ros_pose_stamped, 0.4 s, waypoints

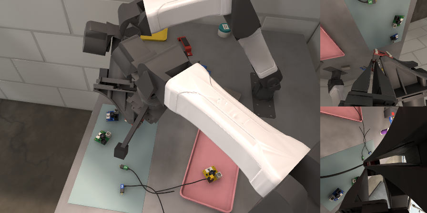R 446 -34 146, 0 76 -65, 3 65 76, 37. L 420 -42 149, 6 -49 -87, 87 -41 29, 8. Camera 343 302 661, 7 -59 -80, -99 -14 2
right_pose: {position: {x: 0.4455, y: -0.0340, z: 0.1458}, orientation: {x: -0.013, y: -0.908, z: -0.419, w: 0.009}}
right_gripper: {position: 0.0368}
left_pose: {position: {x: 0.4204, y: -0.0415, z: 0.1493}, orientation: {x: 0.832, y: 0.493, z: -0.104, w: 0.233}}
left_gripper: {position: 0.0077}

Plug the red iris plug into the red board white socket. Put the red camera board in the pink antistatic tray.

right_pose: {position: {x: 0.4462, y: -0.0361, z: 0.1485}, orientation: {x: -0.015, y: -0.904, z: -0.428, w: 0.011}}
right_gripper: {position: 0.0268}
left_pose: {position: {x: 0.4222, y: -0.0415, z: 0.1507}, orientation: {x: 0.832, y: 0.492, z: -0.102, w: 0.236}}
left_gripper: {position: 0.0000}
